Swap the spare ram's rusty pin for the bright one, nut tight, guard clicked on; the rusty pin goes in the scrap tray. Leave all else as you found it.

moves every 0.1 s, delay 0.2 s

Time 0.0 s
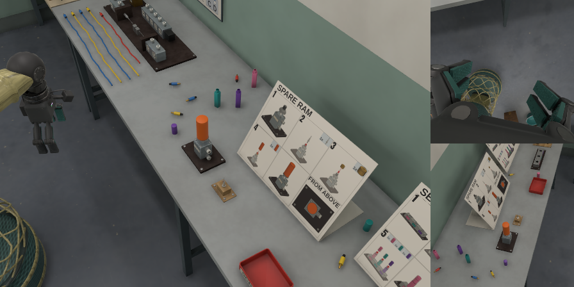C548 R384720451500600500510500400112e328665345

hold
B504500501
B513500502
B526500504
B539500506
B549500508
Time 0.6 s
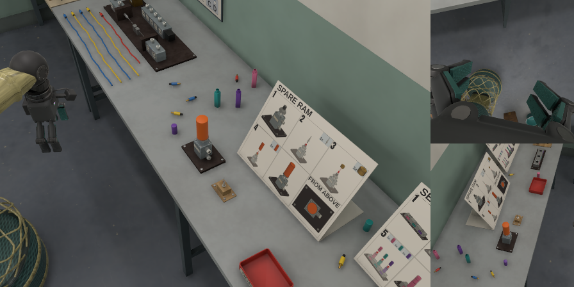C548 R387720452500600500510500401112e331665345

B555501510
B561501511
R501501501 B562500509
B560500508
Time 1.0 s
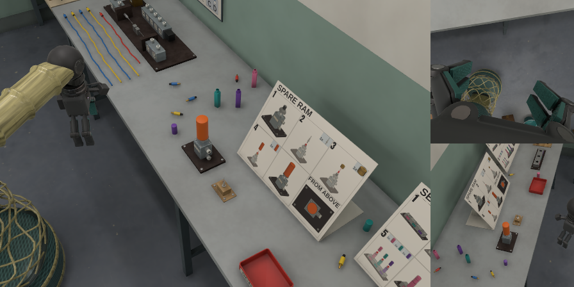C548 R410720459500600500513500401112e354665350

B556501510
B549501509
B539500505
B526500503
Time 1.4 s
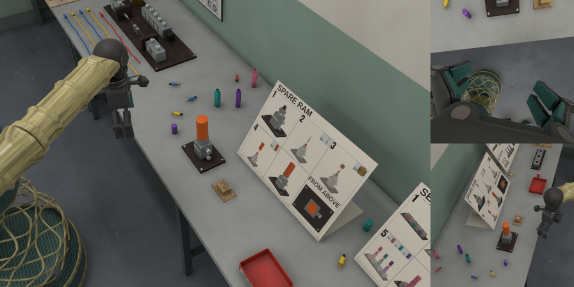C548 R435720467500600500516500401112e382665356

B512500503
hold
hold
hold
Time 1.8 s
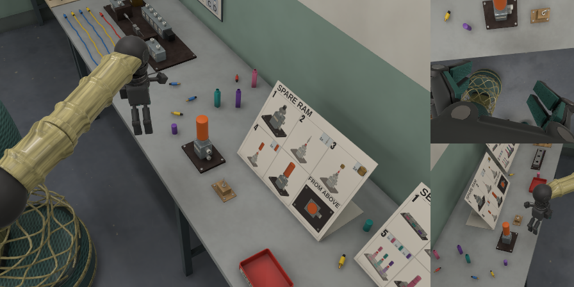C548 R444721470500600500517500401112e396665360

hold
hold
hold
hold
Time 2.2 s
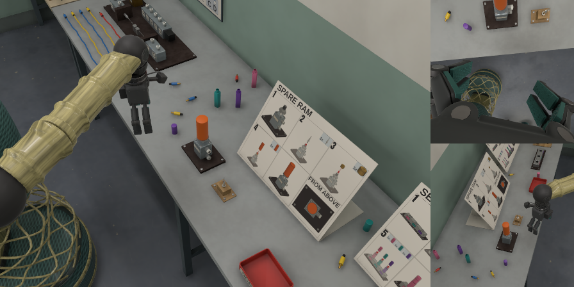C548 R444721470500600500517500401112e396665360

hold
R510501506500509500464
R521503512500519500500
R530505517500531500500
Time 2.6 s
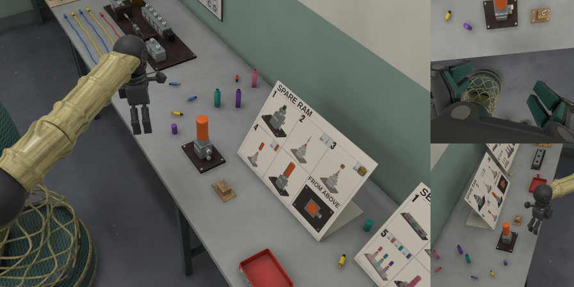C548 R445720470500600500511500401110e396665361

R533505518500540500500
R532504517500544500500
R530504516500545499500
R529505516500545499500e501484532
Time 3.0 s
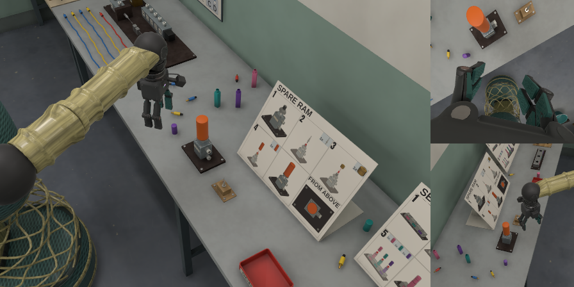C548 R457722477499600500466500406076e399661370

R527505515500545499500e500485533
R527505515500545499500e501487534
R528505515500545499500e502489535
R528506516500544499500e503491536
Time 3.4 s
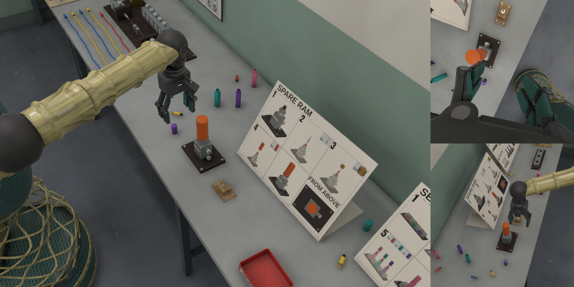C548 R471725484499600500410499457076e401654388

R529508516500544499500e504494538
R530509516500540499500e506498537
R528511515500534499500e508502534
R520512511500525499500e507503525
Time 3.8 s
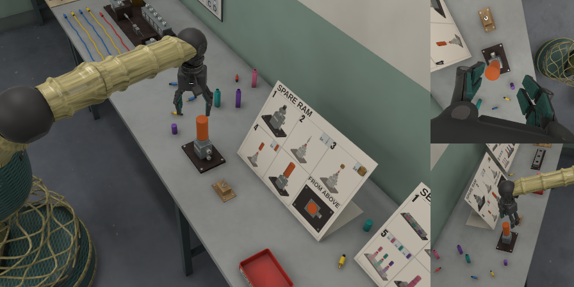C548 R482728490499600500401499513076e402652401

R512511507500515499500e505503515
R505506503500507499500
hold
hold
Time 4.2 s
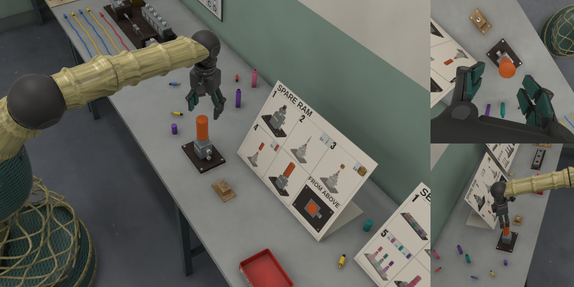C548 R490733494500600500410500544076e405653412

hold
hold
R493508495
R488516491
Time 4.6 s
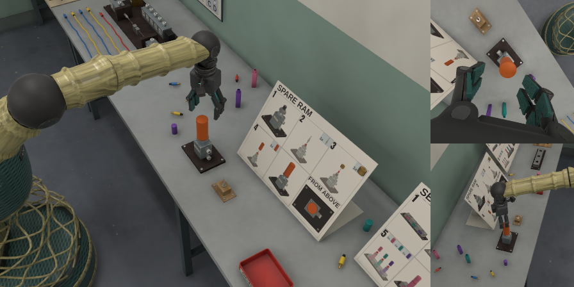C548 R490733494500600500411500545076e405653412

R490523492
R496528497
R499526501
R499518501e503503502
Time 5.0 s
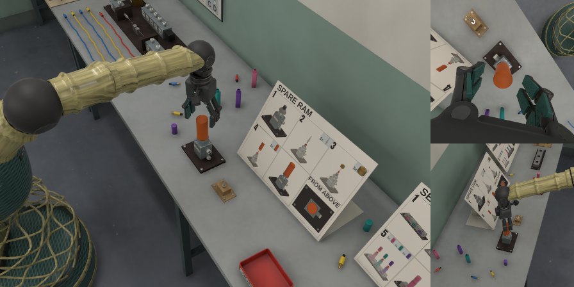C548 R487740492500600500411501545076e405653409

R499508500
hold
R500500500
hold
